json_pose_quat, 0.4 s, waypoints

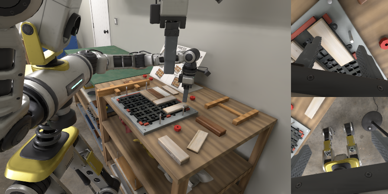R 394 -86 1258, 0 0 -100, 0 -100 0, 110. L 509 311 966, -1 1 -100, -19 -98 -1, 64. Base. Camera 378 -479 1364, -8 88 -46, 99 10 2
{"right": {"position": [0.394, -0.086, 1.258], "rotation": [0.000, 1.000, -0.001, 0.001], "gripper": 0.110}, "left": {"position": [0.509, 0.311, 0.966], "rotation": [0.003, -0.995, 0.095, 0.006], "gripper": 0.064}, "base": [0.000, 0.000, 0.000]}

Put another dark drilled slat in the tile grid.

{"right": {"rotation": [0.000, 1.000, -0.001, 0.000]}, "left": {"position": [0.588, 0.261, 0.956], "rotation": [0.004, -0.931, 0.364, 0.004]}}
